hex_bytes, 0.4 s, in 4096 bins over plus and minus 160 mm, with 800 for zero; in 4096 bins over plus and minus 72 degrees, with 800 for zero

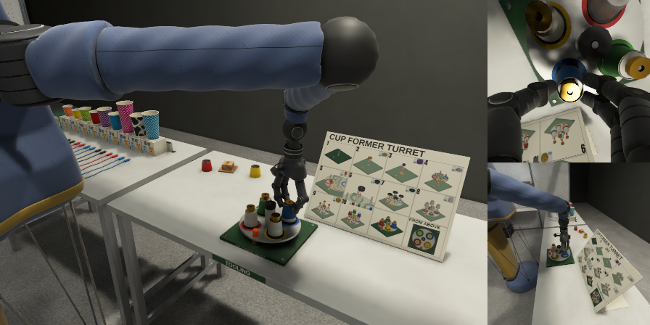R 145 603 1012, -2 100 0, -53 -1 85, 35, tips 0 -29 176, 15 29 178, -15 28 178. Base. Camera 710, -1 40 91, 100 2 0

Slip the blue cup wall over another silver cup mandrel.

8017F786E800800800CA3800800800800800800800800800800800800
